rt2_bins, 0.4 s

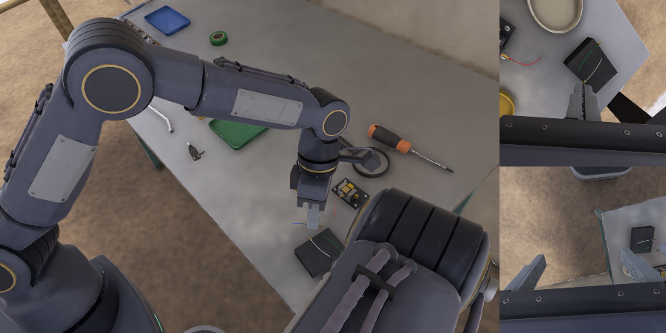R 445 -166 222, 0 0 -100, 0 100 0, 110. L 517 60 68, -26 -24 -94, -66 -66 35, 2. Camera 335 -218 681, 19 60 -78, 86 -48 -16

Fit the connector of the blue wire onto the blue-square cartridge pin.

0 128 128 128 128 128 128 0 139 143 127 111 147 180 244
